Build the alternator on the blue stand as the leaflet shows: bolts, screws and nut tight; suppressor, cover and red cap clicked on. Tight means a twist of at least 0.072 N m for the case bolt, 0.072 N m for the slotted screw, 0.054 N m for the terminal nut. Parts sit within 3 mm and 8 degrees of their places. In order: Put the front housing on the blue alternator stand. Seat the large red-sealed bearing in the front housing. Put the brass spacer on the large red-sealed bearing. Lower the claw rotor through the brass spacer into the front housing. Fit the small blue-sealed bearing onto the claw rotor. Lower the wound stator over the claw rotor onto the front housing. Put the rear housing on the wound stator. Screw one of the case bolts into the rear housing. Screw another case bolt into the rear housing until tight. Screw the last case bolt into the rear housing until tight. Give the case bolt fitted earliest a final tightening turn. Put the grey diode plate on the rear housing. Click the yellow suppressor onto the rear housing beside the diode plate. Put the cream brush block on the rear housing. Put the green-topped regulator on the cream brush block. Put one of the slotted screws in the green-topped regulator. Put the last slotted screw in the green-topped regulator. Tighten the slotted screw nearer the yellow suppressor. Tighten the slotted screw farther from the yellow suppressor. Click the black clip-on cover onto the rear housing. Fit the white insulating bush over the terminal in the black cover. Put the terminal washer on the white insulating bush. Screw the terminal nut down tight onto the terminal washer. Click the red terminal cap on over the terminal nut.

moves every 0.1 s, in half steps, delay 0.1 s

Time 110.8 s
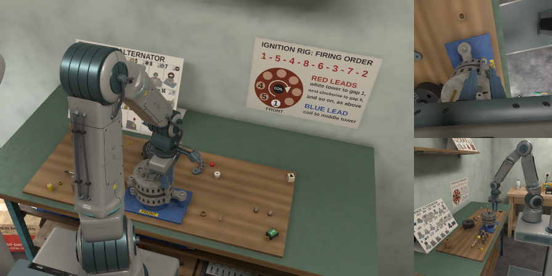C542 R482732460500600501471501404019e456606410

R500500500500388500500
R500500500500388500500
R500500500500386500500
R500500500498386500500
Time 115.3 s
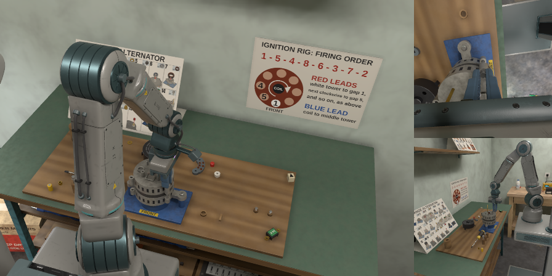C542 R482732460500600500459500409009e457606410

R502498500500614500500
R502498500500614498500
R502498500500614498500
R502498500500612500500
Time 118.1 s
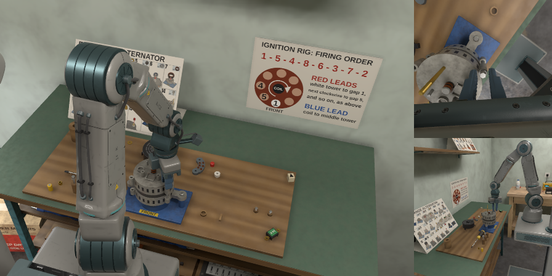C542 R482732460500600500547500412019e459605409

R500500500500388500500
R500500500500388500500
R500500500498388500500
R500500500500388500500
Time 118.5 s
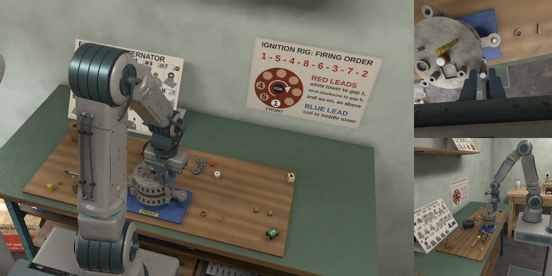C542 R482732460500600501596500472019e460605409

R500500500500386500500
R500500500500386500500
R500500500498386500500
R500500500500388500500
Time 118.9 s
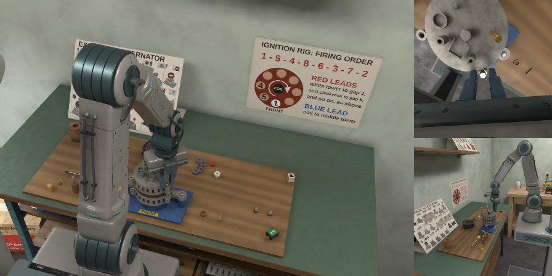C542 R482732460500600500586500551019e462605408

R500500500500388500500
R500500500500388500500
R500500500500386500500
R500500500500390500500
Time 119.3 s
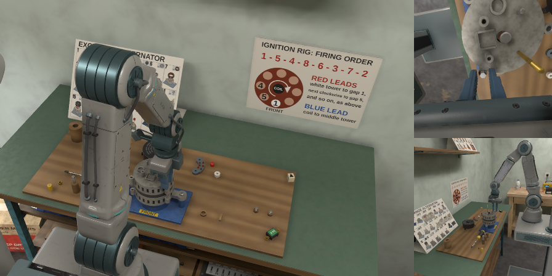C542 R482732460500600500524500597019e463605408

R500500500500424500500e496500501
R500500500500466500500
hold
R502498500500500500481
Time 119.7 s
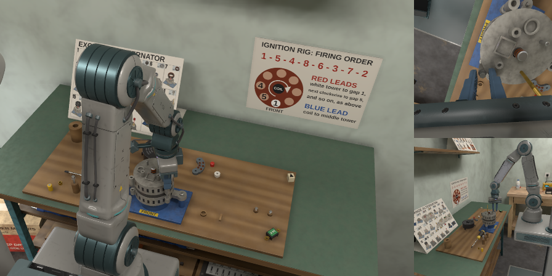C542 R482732460500600500479500598019e463605408

hold
hold
hold
R500500500500504500500
R500500500500536500500
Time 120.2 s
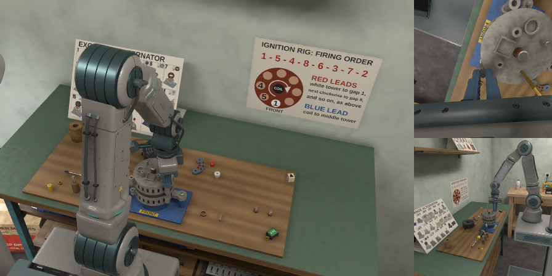C542 R482732460500600500479500598009e463605408

R500500500500576500500
R500500500500600500500
R500500500500606500500
R500500500500608500500
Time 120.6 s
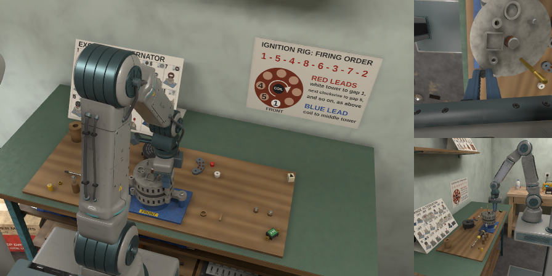C542 R482732460500600500523500597009e462605408

R500500500500608500500
R500500500500606500500
R500500500500606500500
R500500500500608500500
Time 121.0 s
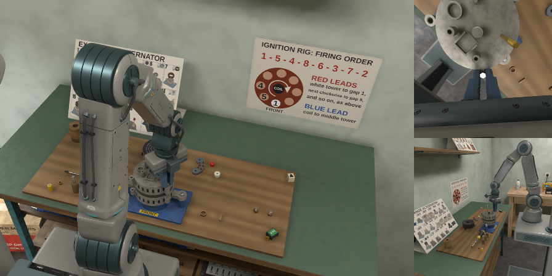C542 R482732460500600500584500554009e461605408

R500500500500608500500
R500500500500608500500
R500500500500604500500
R500500500500574500500
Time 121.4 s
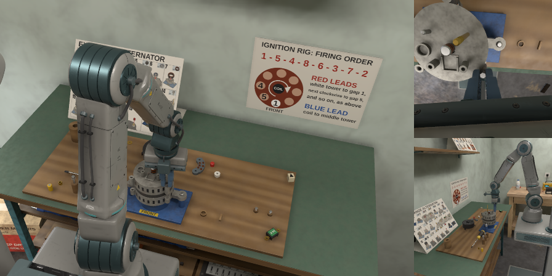C542 R482732460500600500598500480009e460605409

hold
hold
R500500500500500500500
hold
R500500500500500500510
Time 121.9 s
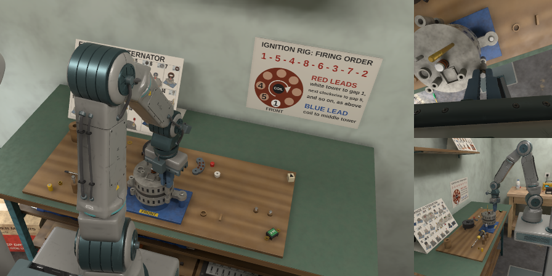C542 R482732460500600500587500450009e460606409

hold
hold
hold
R502498500
R502484500
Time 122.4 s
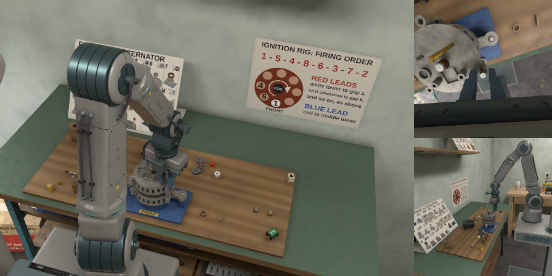C542 R482732460500600500587500450019e460606409

R500466500
R490458502500494500500
R477460508500486500500
R450476516500472500500
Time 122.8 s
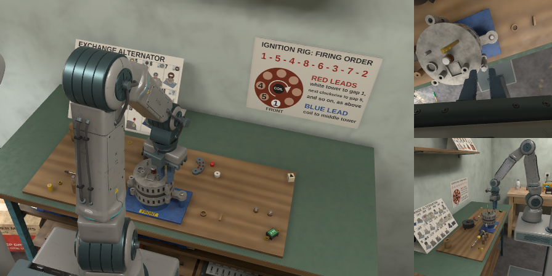C542 R481726460500600501588500452019e459604404

R423492523500456500506
R406504527500444500500
R400506531500440500500
R400512531500440500500
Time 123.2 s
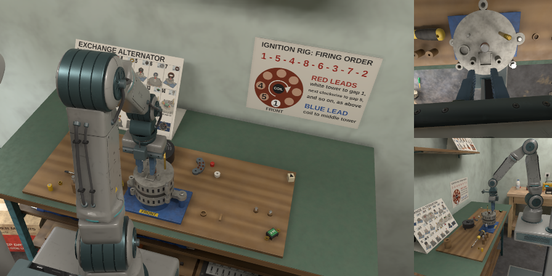C542 R465724465500600501599500483025e457604402

R400520531500442500500
R402532530500444502500
R406540529500444502500
R408542529500446500500
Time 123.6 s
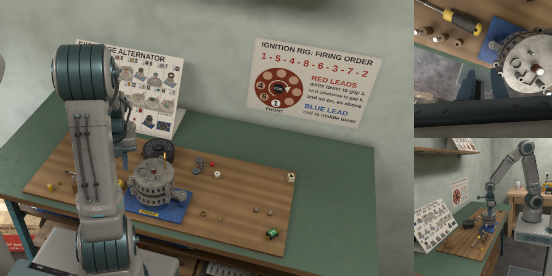C542 R444729470500600500597500524025e452606409

R408542529500446500500
R414540525500450502500
R423536523500454502500
R441534519500464502500
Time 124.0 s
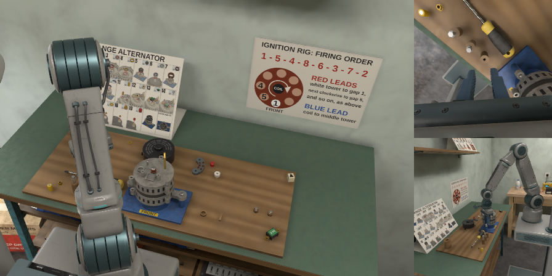C542 R426738475500600500581500558025e445610422

R458532512500474500500e472520536
R477528508500486500500
R490520502
R500510500
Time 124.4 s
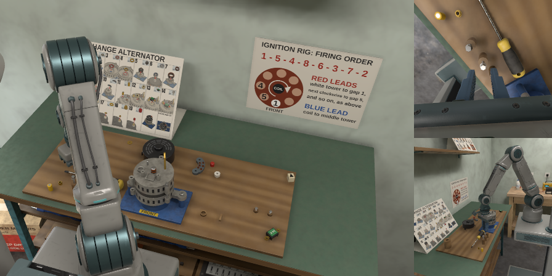C542 R418744478500600500571500571025e440615430

R502504500
hold
R500500500
hold
R502512500500498500500
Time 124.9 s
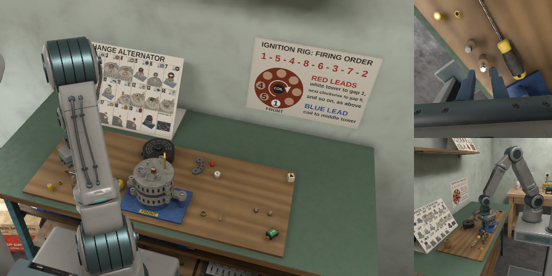C542 R418745478500600500571500570025e440615431

R502530500
R502534500500498500500
R500524498
R500510498
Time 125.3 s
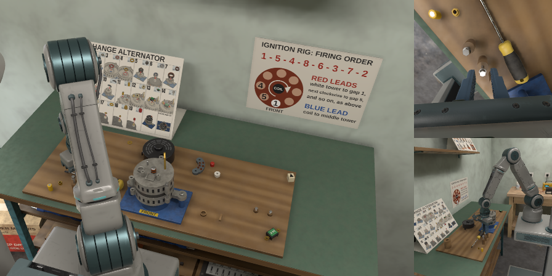C542 R418750478500600500570500571025e438617434

hold
hold
R500500500500500500475
hold
hold
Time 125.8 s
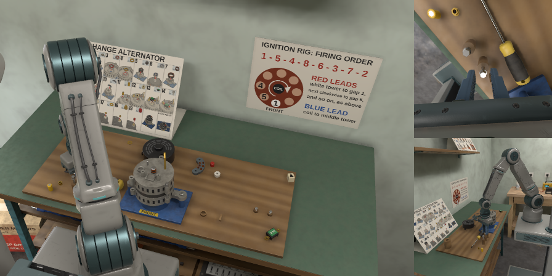C542 R418751478500600500570500571020e438618435

hold
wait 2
R500480500
R502460500
R502446500
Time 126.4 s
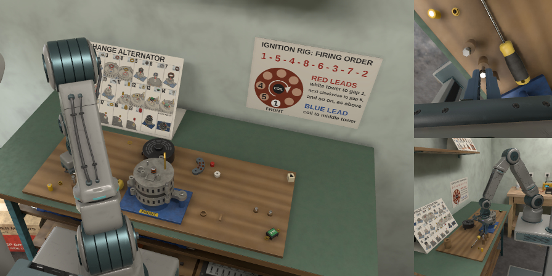C542 R418750478500600500570500571009e438617434

R504444499500498500500
R515442504500486500500
R535440508500470500500
R564442511500446500500
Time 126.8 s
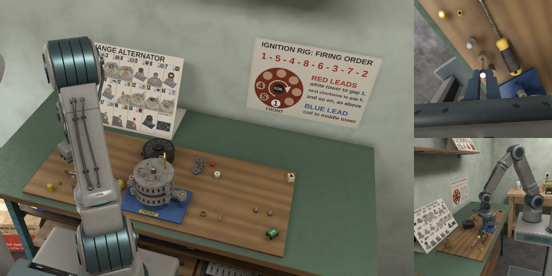C542 R419738478500600500567500574009e442612426

R586444514500426500500
R599446517500414500500
R599446519500412500500
R599446517500412498500
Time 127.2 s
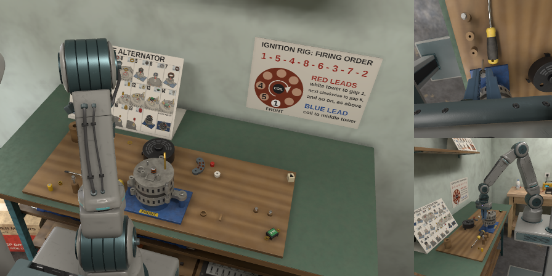C542 R435726481499600501526500597009e452608418

R599446517500412498500
R603452518500410500500
R601462518500410500500
R595474516500416498500
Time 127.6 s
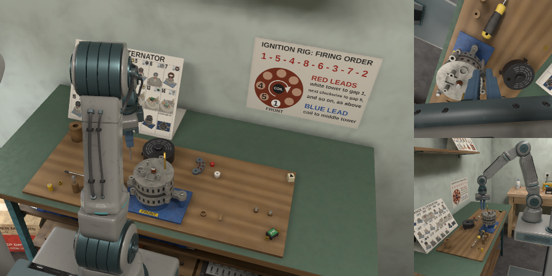C542 R456715485500600500464499593009e459606413

R581484513500428498500
R562500510500446500500
R543512508500462500500
R522518505500478500500
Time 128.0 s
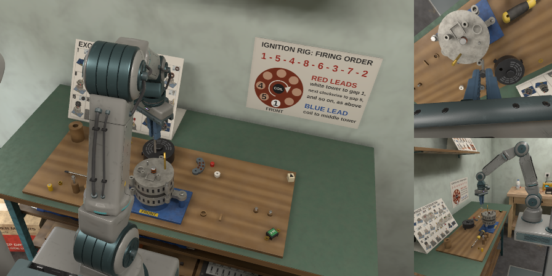C542 R473712488500600500423500564009e465607414

R506518501
hold
R500504500
hold
